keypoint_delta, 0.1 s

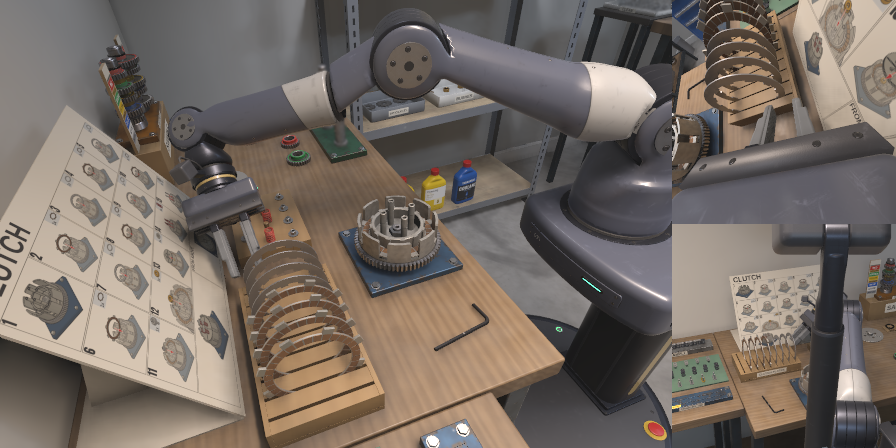R -168 405 420, 32 64 -70, -94 13 -31, 27. Base. Camera 1344, -5 63 78, 100 8 0

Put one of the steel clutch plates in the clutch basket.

R503501495494501497504499500 B500500500
